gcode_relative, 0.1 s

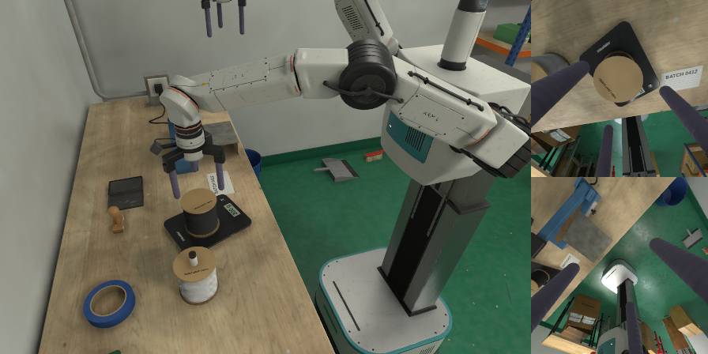R 537 -575 408, 0 0 -100, 0 -100 0, 116. L 734 -38 177, -1 1 -100, 0 -100 -1, 116. Camera 767 691 768, -23 -75 -63, -96 29 0

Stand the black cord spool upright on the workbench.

T2 G91 G1 X0.0 Y0.2 Z-2.4
